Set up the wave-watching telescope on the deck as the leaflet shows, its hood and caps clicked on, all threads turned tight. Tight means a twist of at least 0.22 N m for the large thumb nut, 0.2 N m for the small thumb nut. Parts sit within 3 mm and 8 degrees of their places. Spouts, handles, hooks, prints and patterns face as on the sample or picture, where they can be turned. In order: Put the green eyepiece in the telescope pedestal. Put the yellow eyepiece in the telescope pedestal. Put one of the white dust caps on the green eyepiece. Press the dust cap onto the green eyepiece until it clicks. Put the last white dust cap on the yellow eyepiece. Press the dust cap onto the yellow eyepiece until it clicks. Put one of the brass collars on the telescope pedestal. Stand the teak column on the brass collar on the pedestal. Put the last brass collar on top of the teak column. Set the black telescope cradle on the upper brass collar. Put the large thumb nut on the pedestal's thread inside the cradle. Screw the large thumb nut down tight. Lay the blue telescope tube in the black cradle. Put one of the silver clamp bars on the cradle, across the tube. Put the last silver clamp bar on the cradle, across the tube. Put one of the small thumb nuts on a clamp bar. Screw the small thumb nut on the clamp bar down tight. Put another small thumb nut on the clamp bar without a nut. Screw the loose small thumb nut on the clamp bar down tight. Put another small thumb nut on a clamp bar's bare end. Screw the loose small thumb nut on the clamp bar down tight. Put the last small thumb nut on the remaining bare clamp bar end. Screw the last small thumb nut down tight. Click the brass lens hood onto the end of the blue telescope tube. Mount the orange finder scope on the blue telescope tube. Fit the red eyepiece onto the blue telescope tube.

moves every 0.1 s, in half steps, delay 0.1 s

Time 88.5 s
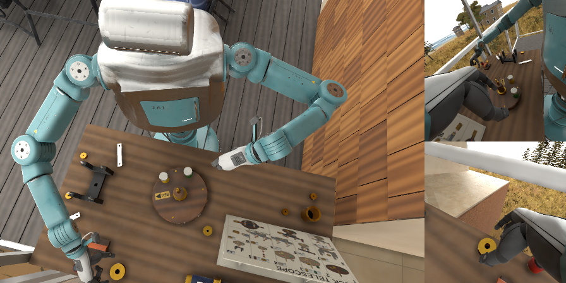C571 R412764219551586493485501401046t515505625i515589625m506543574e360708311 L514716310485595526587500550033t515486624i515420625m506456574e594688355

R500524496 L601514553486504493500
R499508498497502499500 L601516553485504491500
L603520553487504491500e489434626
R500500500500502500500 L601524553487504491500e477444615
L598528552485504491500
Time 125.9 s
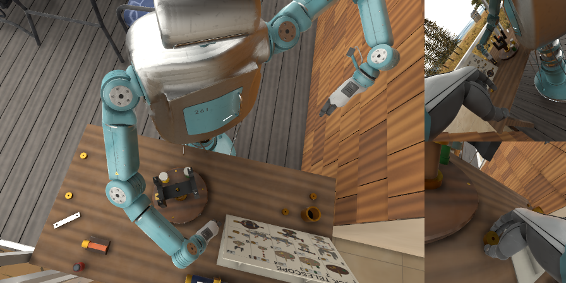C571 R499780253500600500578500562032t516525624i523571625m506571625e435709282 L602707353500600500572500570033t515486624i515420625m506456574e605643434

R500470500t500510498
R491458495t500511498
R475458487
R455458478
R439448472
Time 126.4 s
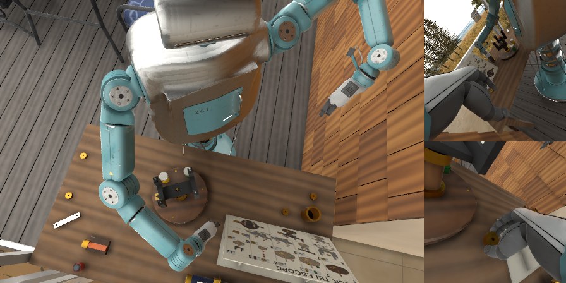C571 R495772251500600499579501562031t515524624i523570625m506571625e430707281 L602707353500600500572500570033t515486624i515420625m506456574e605643434

R437432471
R445418476
R464408483
R483402492e470460483
R504402500
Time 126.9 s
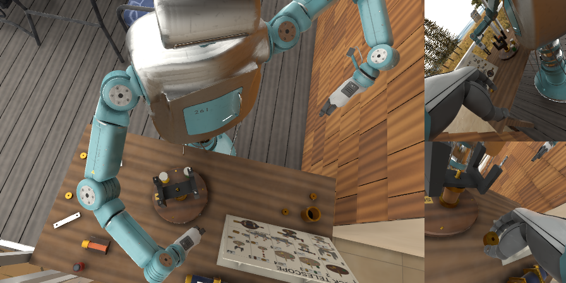C571 R483752245500600499579501562031t515524624i523570625m506571625e418700278 L602707353500600500572500570033t515486624i515420625m506456574e605643434

R525406513
R547418523
R566436530
R568458529
R556478523
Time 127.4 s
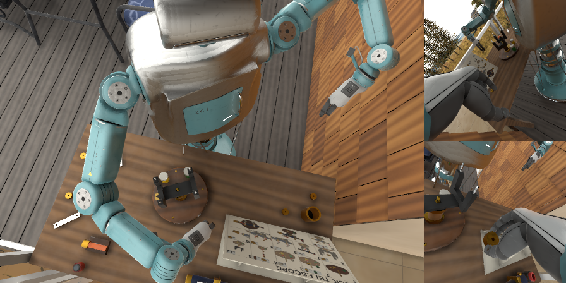C571 R493731250500600499578501562031t515524624i523570625m506571625e419694274 L602707353500600500572500570033t515486624i515420625m506456574e605643434

R535490515
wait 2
R500500500
hold
B499500500
B493505500
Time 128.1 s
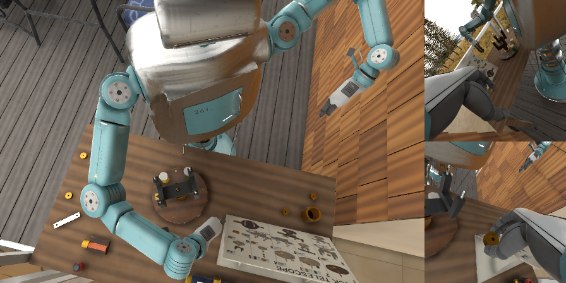C571 R499729253500600500579501562031t515524624i523570625m506571625e424694273 L602707353500600500572500570033t515486624i515420625m506456574e605643434

Rt502511498 B482514500
B469523500
B460529500
B456533500
B456532499
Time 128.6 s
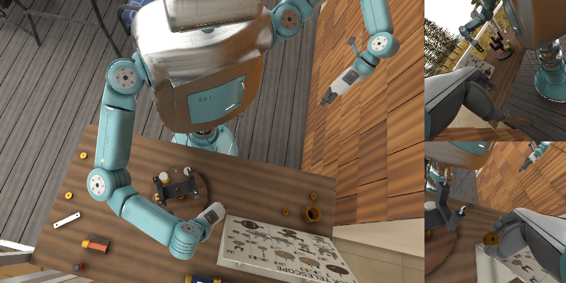C571 R502730264500600500579500562031t515524624i523570625m506570625e427694287 L604707364500600500572499570033t515486624i515420625m506456574e608643449

B461528499
B471522500
B483513500
hold
hold
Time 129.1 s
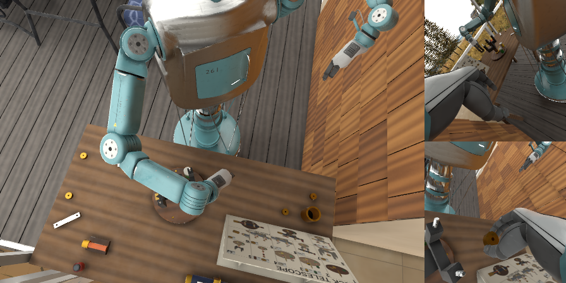C571 R507729290500600499579501562031t515524624i523570625m506570625e432694309 L610707390500600500572500570033t515486624i515420625m506456574e613642471

hold
hold
hold
R501500502
hold
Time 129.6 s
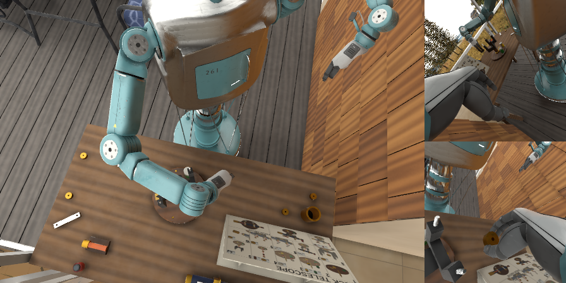C571 R507729289500600500579501562031t515524624i523570625m506570625e432694309 L610707389500600500572500570033t515486624i515420625m506456574e613643470

hold
hold
R485476500500494500500
R467454500500490500500
R440438498500488500500
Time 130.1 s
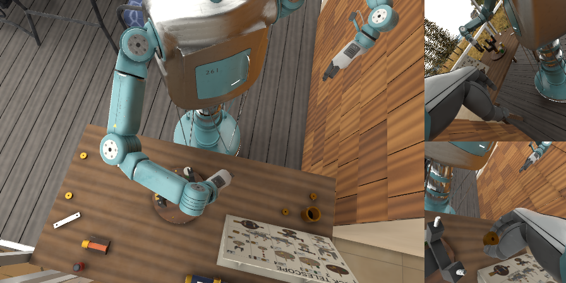C571 R506728289500600500578500563031t515524624i523570625m506570625e432693309 L610707389500600500572500570033t515486624i515420625m506456574e613643470

R419438499500486500500
R401460499500486500500
R394494499500486500500
R401536499503486501500
R416566498503486501500
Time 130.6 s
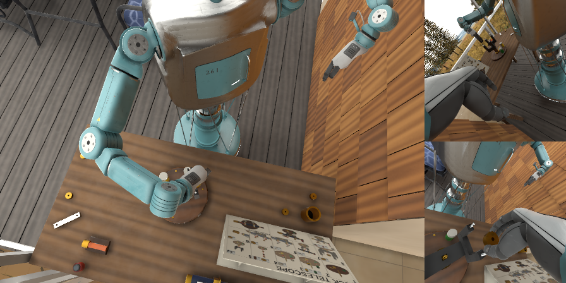C571 R485717289500600499570500571031t515524624i523570625m506570625e417688311 L610707389500600500572500570033t515486624i515420625m506456574e613643470

R438590499501486502500
R458596499500488500500
R476580500500492500500
R489556500500494500500
R498528501
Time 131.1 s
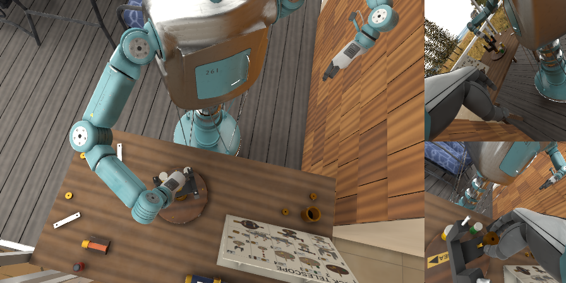C571 R470738289501600500562499579031t515524624i523570625m506570625e410692317 L609707389500600500572500570033t515486624i515420625m506456574e613643470

hold
hold
hold
hold
Rt500511497i500494498
R500500500
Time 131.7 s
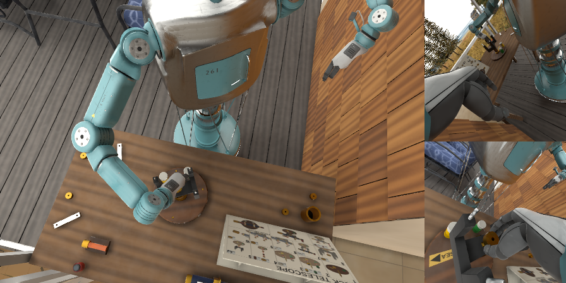C571 R470741289500600500561500580031t515524624i523570625m506570625e410693318 L610707389500600500572500570033t515486624i515420625m506456574e613643470

hold
hold
hold
R500500500498500501500
R499504498
R499508498497500499500
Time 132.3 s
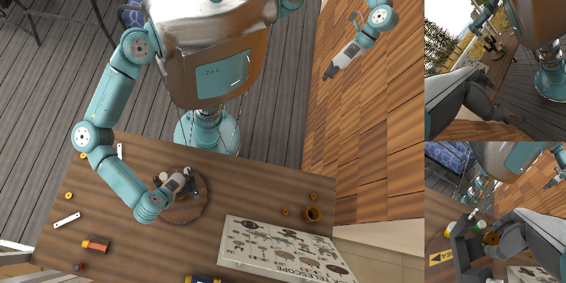C571 R470742289500600499561500580031t515524624i524570625m506570625e410693318 L610707389500600500572500570033t515486624i515420625m506456574e613643470

R499510498
R499510498
R500510500
R500510500
R500510500
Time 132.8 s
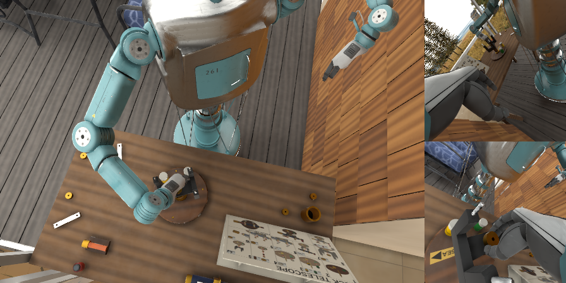C571 R470744288501600499561501580031t515524624i524570625m506570625e410694318 L610707389500600500572500570033t515486624i515420625m506456574e613643470

R500510500
R501510502
R500508500
R500508500t502511498i499494499
R500506500
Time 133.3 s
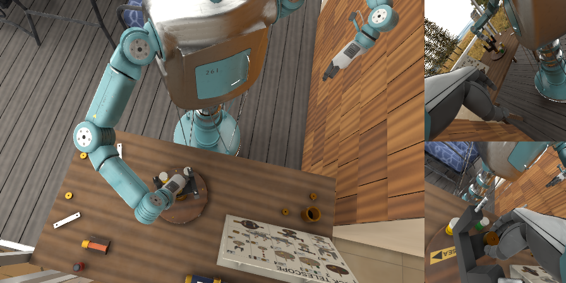C571 R470747288501600499561501580031t515524624i524570625m506570625e411695319 L610707389500600500572500570033t515486624i515420625m506456574e613643470

hold
R500500500
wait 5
R500500500500524500500t502514497m499494498
R500500500500552500500t502515497i499493499
R500500500500582500500t502516497i499492499m500492498
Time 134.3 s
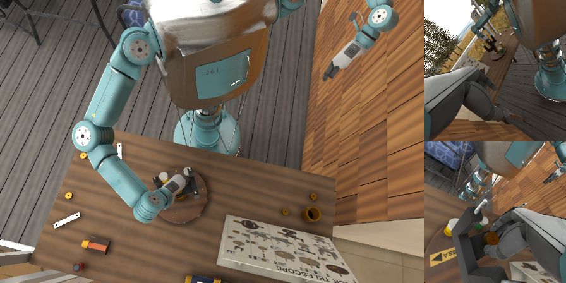C571 R470747288500600498569501572031t515524624i524570625m506570625e409695319 L610707389500600500572500570033t515486624i515420625m506456574e613643470

R500502500499602498500t502516496i499491498
R499502498499608498500
R497502499499608498500
R499502498501604497500
R500502500500600496500e468498545
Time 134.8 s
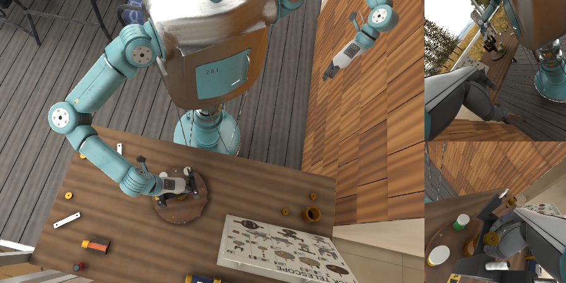C571 R470747288499600498600501492031t516525624i524570625m507570625e392690331 L610707389500600500572500570033t515486624i515420625m506456574e613643470

R503502501501600497500e491554559
R500502500499608498500e516590565
R499500498499614498500
R498500496499616498500
R498500496499616498500
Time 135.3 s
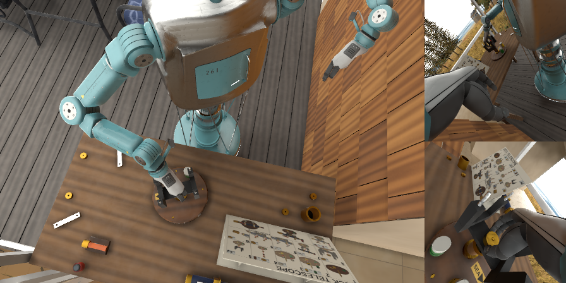C571 R470747289500600499553499415031t515524624i524569625m507570625e392702345 L610707389500600500572500570033t515486624i515420625m506456574e613643470

R498500496499616498500i499492498
R498500496500604500500t500508499i499496500m500497499
R499500498500582500500t499500500i500501500m500501500
R499502498501544502500t499500500m500502500
R502504499503500503500t500499500i500502500m500502500
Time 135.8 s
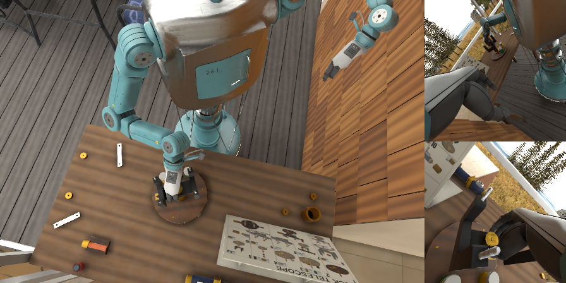C571 R470747288501600498471498404033t515522624i524570625m507570625e416723350 L610707389500600500572500570033t515486624i515420625m506456574e613643470

R502504499503454503500t501499500i500503500m500503500
R500504500503420503500t501498500i500504500m500504500
R498502501501400502500t500494500i500507500m500506500
R500500500500394500500
R501500502502394499500t500496500
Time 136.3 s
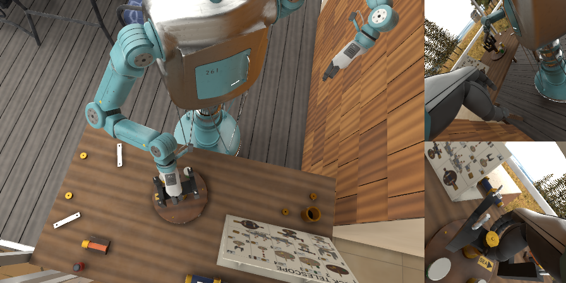C571 R470748288499600500525500403044t515517624i524576625m507576625e405716349 L609707389500600500572500570033t515486624i515420625m506456574e613643470

R501500502502394499500t500499500
R500498500501394497500
R499498498501398497500
R499498498502398499500
R501498497502396499500
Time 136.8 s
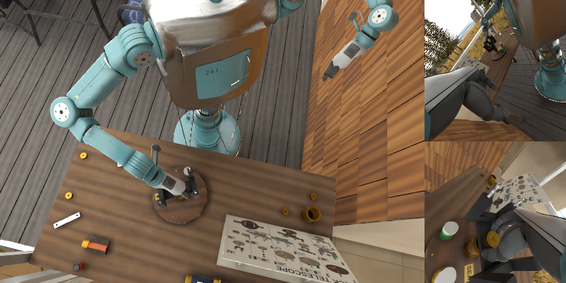C571 R470748288498600499592501461048t515515624i524578625m507578625e390694339 L609707389500600500572500570033t515486624i515420625m506456574e613643470

R501498497504396498500
R502500499501394497500
R503500501502394499500m500501500
R503500501500394500500
R500500500500394500500
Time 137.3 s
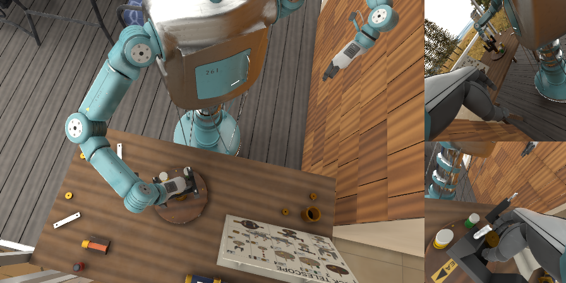C571 R470748288500600500591500542048t515515624i524578625m507578625e402697326 L609707389500600500572500570033t515486624i515420625m506456574e613643470

R500500500501394502500
R500500500501394502500t500506500i499495500m500494500e572478446
R503500501499394503500t500511500m500495500e560454442
R500498500498404501500t500505500i500495500m500495500e545444449
R498500501501422502500t500505500i500495500m500495500e536452464
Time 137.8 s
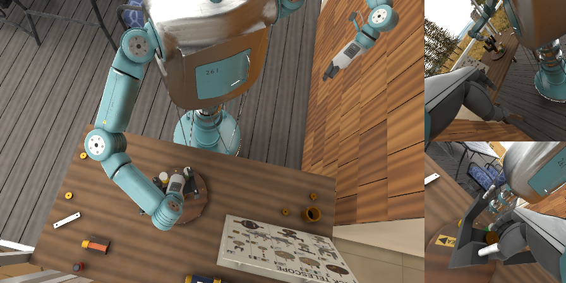C571 R470748288500600500519500598039t515520625i524574625m507574625e421693312 L610707389501600500572500570033t515486624i515420625m506456574e613643470

Rt500499500i500495500m500495500
R500502500500510500500t500503500i500499500m500499500
R499502498498558501500t500510498i500498499m500497499
R499502498498592501500t501517496i499495499m500495498e440498523
R500500500500610500500t502514497
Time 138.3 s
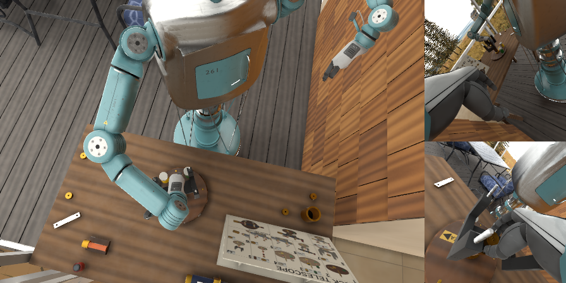C571 R470747288499600500502500600033t515523625i524571625m507571625e423688309 L610707389500600500572500570033t515486624i515420625m506456574e613642470

R500500500499616498500t502514496i499493498m499494497
R498500501499616498500t502515496m499493498
R500500500499616498500t502517496i499491498m500492498
R500498500499614498500m500492498
R500500500500610500500e431456546
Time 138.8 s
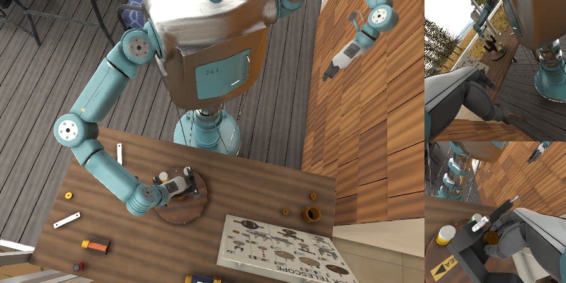C571 R470748288499600500590501543030t515525624i524570625m506570625e401685320 L609707389500600500572500570033t515486624i515420625m506456574e613643470

R500500500500602500500
R500500500499590498500
R500500500499580498500
R503500501499578498500e484502523
R503500501500580500500e492528526
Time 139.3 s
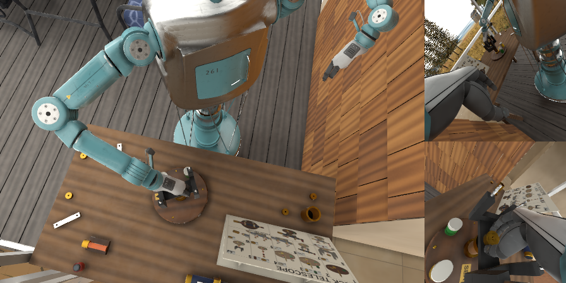C571 R470748288499600500593501463030t515525624i524570625m506570625e389676329 L610707389500600500572500570033t515486624i515420625m506456574e613643470

R502500499500582500500e499550527
R502500499500590500500
R501500497497604499500
R501500497497614499500
R501498497498618501500t504517495
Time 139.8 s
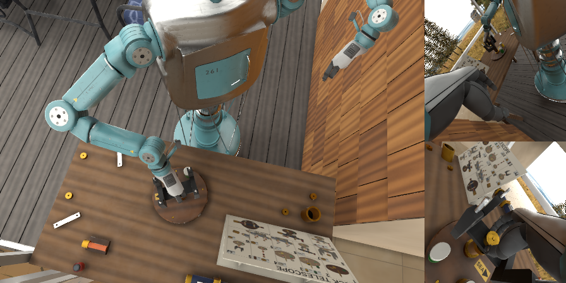C571 R470748288500600500538500407030t514525624i524570625m506570625e390688334 L609707389500600500572500570033t515486624i515420625m506456574e613642470

R501498497498608501500t502509498i499496499m500496499
R501498497498586501500t499500500i500501500m500501500
R499498498501556502500t500499500
R499498498501528502500t500499500i500502500m500502500
Rt501499500i500502500m500502500
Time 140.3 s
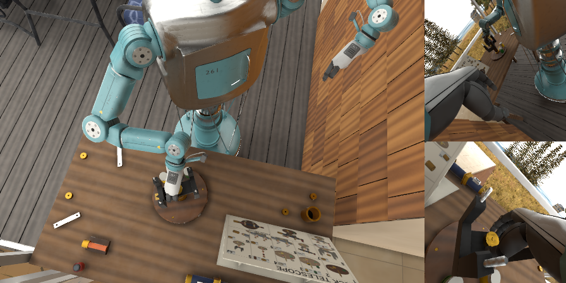C571 R470747288500600500466500406034t513522625i524571625m506571625e408710334 L610707389500600500572500570033t515486624i515420625m506456574e613642470

R500502500t501499500i500503500m500503500
Rt502493500i500507500m500507500
Ri500505500
Rm500504500
R500500500500498500500t501499500
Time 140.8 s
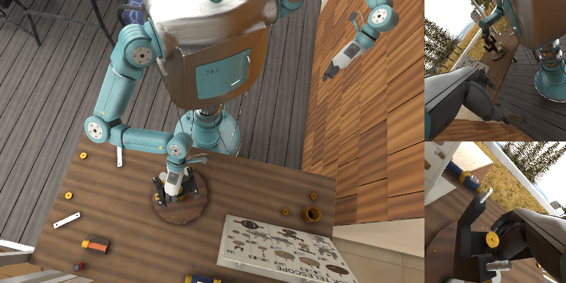C571 R470747288500600500464500407047t515515625i524577625m506578625e410711334 L610707389500600500572500570033t515486624i515420625m506456574e613642470

R500500500500484500500
R500500500500466500500t500501500
R500500500501438502500
R500502500503412501500
R500500500502398499500
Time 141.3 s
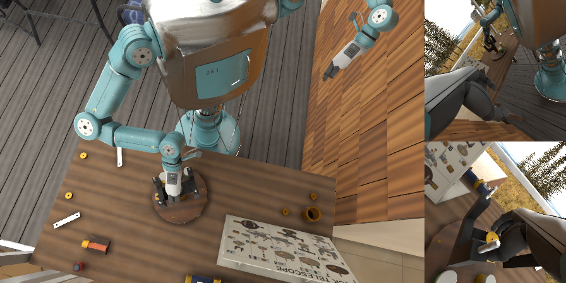C571 R470748288499600500496500400047t515515625i524577625m506578625e403706334 L610707389500600500572500570033t515486624i515420625m506456574e613642470

R499500503501394497500
R499500503502394499500
R500500500502396499500e471420484
R498498496501406497500
R498496495501416497500
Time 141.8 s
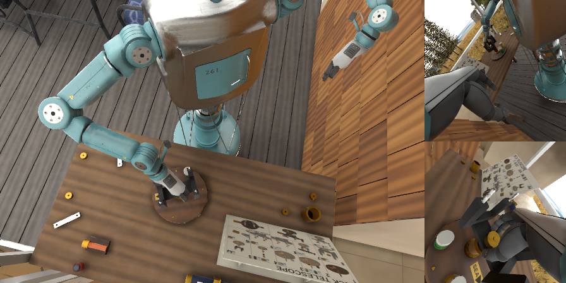C571 R470748289498600500577502437047t515515625i524578625m506578625e388684333 L610707389500600500572500570033t515486624i515420625m506456574e613642470

R498498496501422497500
R502500499500420500500
R503500501500416500500
R503498501502408499500
R503498501501400497500
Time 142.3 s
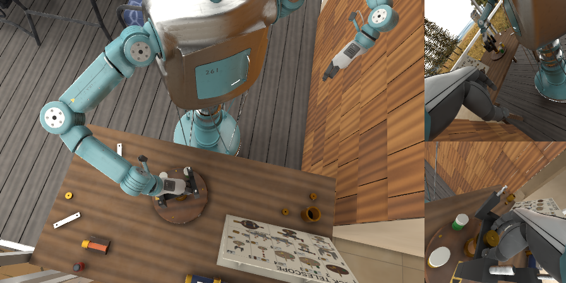C571 R469748288499600500600501503047t515515625i524578625m506577625e391682328 L609707389500600500572500570033t515486624i515420625m506456574e613642470

R503498501500394500500
R501500502500394500500
R500500500501394502500e583512445
R500500500501394502500t500502500i500499500m500499500
R500500500499394503500t500505500i500493500m500493500
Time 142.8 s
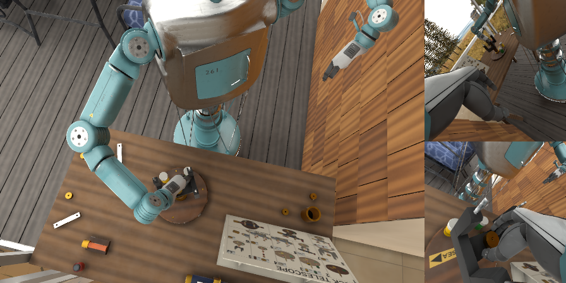C571 R470748288500600500565500576047t515515625i524578625m506578625e409690317 L609707389501600500572500570033t515486624i515420625m506456574e613642470

R501502502499394503500t500505500i500490500m500495500e574492460
R500500500499408503500t500505500i500495500m500495500e558474463
R499500498499428503500t500505500i500496500m500495500
R497500499501474502500t500505500i499500500
R497502499500526500500t500501500i499499500m501500500
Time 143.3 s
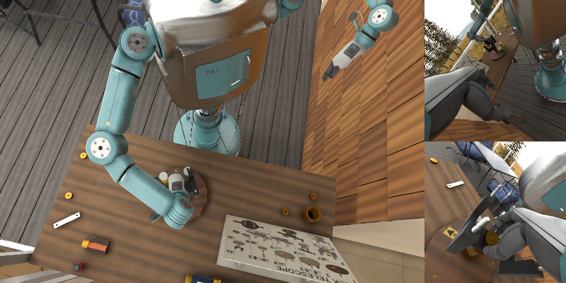C571 R470747288500600500484500599034t515522625i524571625m506570625e425687308 L610707389500600500572500570033t515486624i515420625m506456574e613642470

R497502499498572501500t500507498i499496499m500498499e456498515
R500502500498600501500t502513497i499493499m500495498
R500500500500612500500t502516496i499491498m499492497
R500500500499614498500t502513497i499493499
R500500500499614498500t501510498i499495499m500494499e410480549
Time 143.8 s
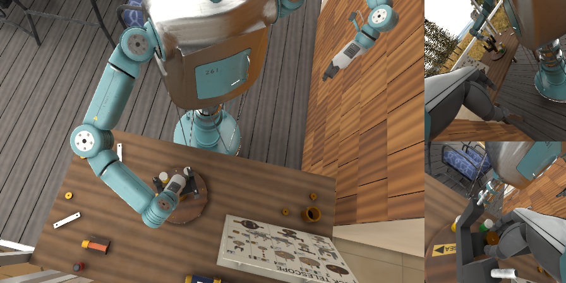C571 R470748288499600500554501584031t515524624i524569625m506570625e413687312 L609707389500600500572500570033t515486624i515420625m506456574e613642470

R500498500499616498500t501512497i499494498m500494498
R502500499499612498500t501514497i499493498m500493498
R499500498500608500500t502515496
R499500498500598500500
R499500498499588498500
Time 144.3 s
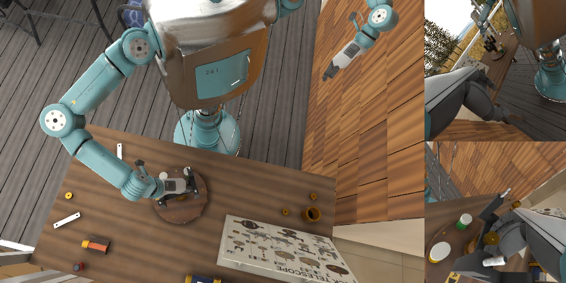C571 R470748288499600500600501501031t515524624i524569625m506570625e393680325 L609707389500600500572500570033t515486624i515420625m506456574e613643470

R500500500497580499500
R502500499500578500500e486508522
R502500499500578500500e493530523
R502498499499580498500e502548523
R502498499497590499500
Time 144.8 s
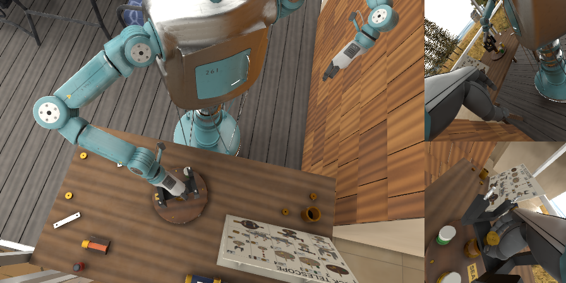C571 R470748288499600500577501436031t515524624i524569625m506570625e388679331 L609707389500600500572500570033t515486624i515420625m506456574e613643470

R501498497498606501500
R501498497498614501500
R499498498498616501500t501513497
R499498498498602501500t500506499i500497499m500497499
R499498498500582500500t500499500i500501500m500501500
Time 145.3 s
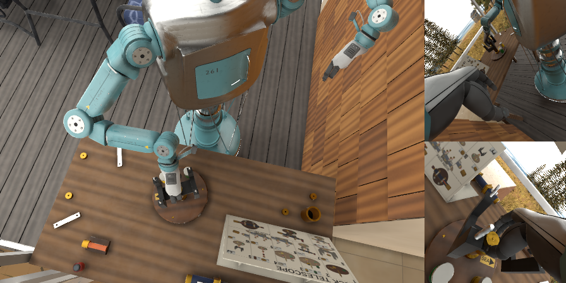C571 R470748288500600500494500400031t515524624i524569625m506570625e398700334 L610707389500600500572500570033t515486624i515420625m506456574e613643470

R500498500501550502500
R500498500501522502500t500499500i500502500m500502500
Rt501499500i500503500m500503500
Rt501497500i500504500m500504500
Rt501494500i500506500m500506500
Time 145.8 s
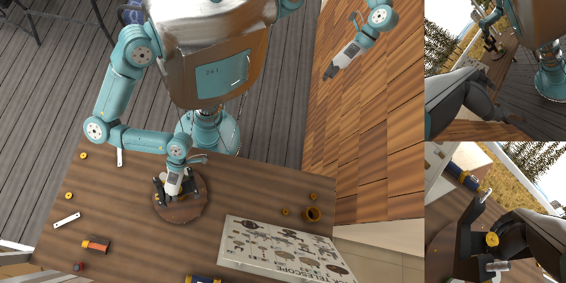C571 R470747288500600500464500407037t515521624i524572625m506573625e409710333 L609707389500600500572500570033t515486624i515420625m506456574e613643470

hold
Rt500497500
R500500500500494500500i500502500e494492496
R500502500500482500500e479482496
R500502500500462500500
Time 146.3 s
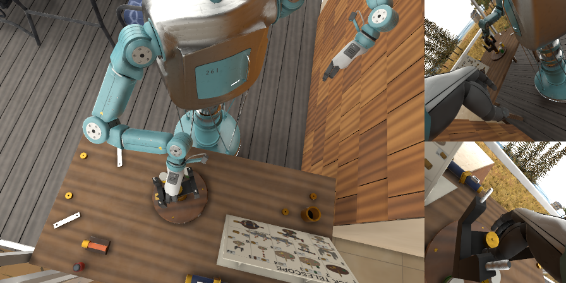C571 R470747288500600500467500406047t515516624i524578625m506578625e409709333 L610707389500600500572500570033t515486624i515420625m506456574e613643470

R500502500500432500500
R500500500500408500500
R500498500500396500500
R501500502502394499500
R499500503502396499500
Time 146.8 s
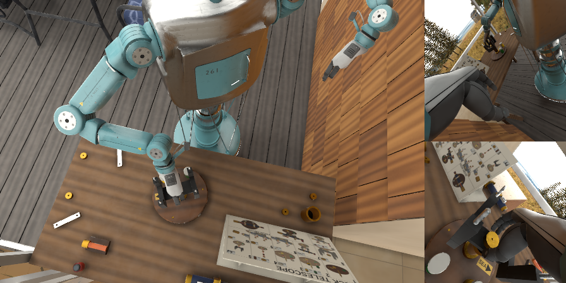C571 R470748288498600500536500407048t515516624i524578625m506578625e394694334 L609707389500600500572500570033t515486624i515420625m506456574e613643470

R500498500502400499500e475426487
R499498498501410497500
R498498496501418497500
R498500496502422499500
R501500497500420500500
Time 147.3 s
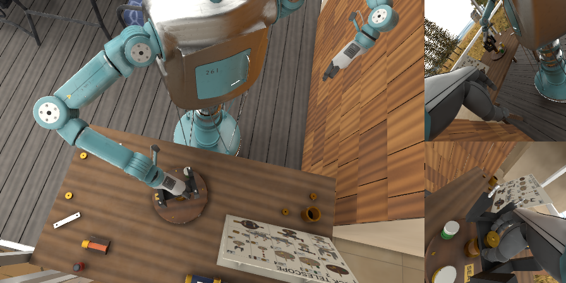C571 R470748288499600500593501462048t515516624i524578625m506578625e388679331 L610707389500600500572500570033t515486624i515420625m506456574e613643470

R502498499501416497500
R503498501501406497500
R503498503502398499500
R503500501500394500500
R502500499500394500500
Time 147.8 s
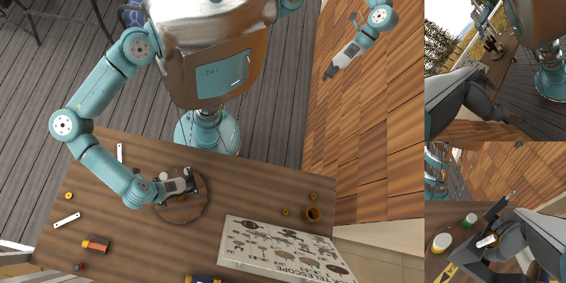C571 R470748288500600500595500532048t515516624i524578625m506578625e397685324 L609707389500600500572500570033t515486624i515420625m506456574e613643470

R501500502501394502500e582514448
R501500502501394502500t500502500i500498500m500498500
R500500500499394503500t500505500i500493500m500493500
R500500500499396503500i500490500m500495500e573494463
R500500500499410503500t500504500i500496500m500495500e557478466
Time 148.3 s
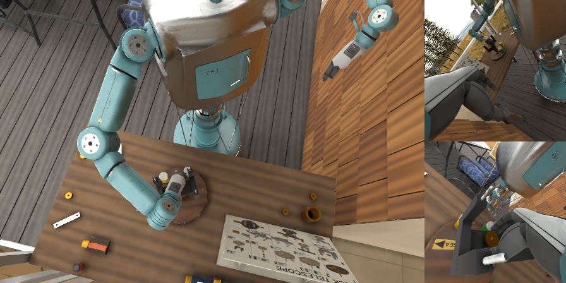C571 R470748288501600500522500598041t515518624i524574625m506574625e417689312 L610707389501600500572500570033t515486624i515420625m506456574e613643470

R499500498499430503500t500504500i500496500m500495500e539470474
R497500499498480501500i500501500e509476487
R497500499500530500500t500504500
R497502499500576500500t500501500i500499500m500499500
R500502500500602500500t501507499i499496500m500496499
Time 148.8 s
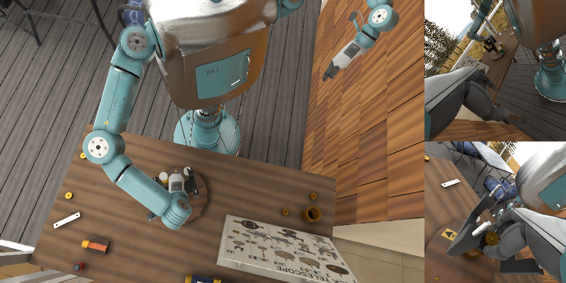C571 R470748288500600500500500600034t515522624i524572625m506570626e423684307 L610707389500600500572500570033t515486624i515420625m506456574e613642470

R498500501500614500500t502513497i499493499m500493498
R498500501500616500500t502517496i499492498m500491497
R498500501500616500500
R500500500500616500500t502517496i499492498m500490497
R500500500499614498500
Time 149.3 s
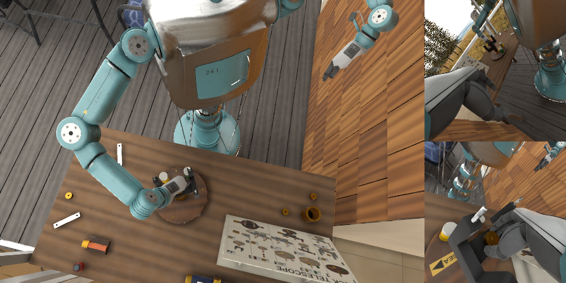C571 R470748288499600500584501554031t514523624i524569625m507569625e404684317 L610707389500600500572500570033t515486624i515420625m506456574e613642470

R498500501497610499500t503517496
R498500501497598499500m499491497
R498500501499584498500
R501500502501578497500
R502500504499576498500e485502520
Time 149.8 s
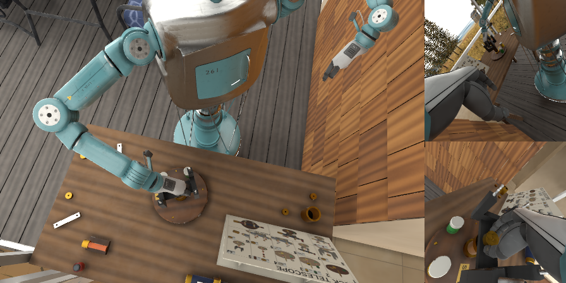C571 R470748288499600500596501471031t515524624i524569625m506569625e390676328 L610707389500600500572500570033t515486624i515420625m506456574e613642470

R502500504500576500500e492526521
R501500502500580500500e501546522
R503500501500590500500
R503498501497604499500
R502498499497614499500
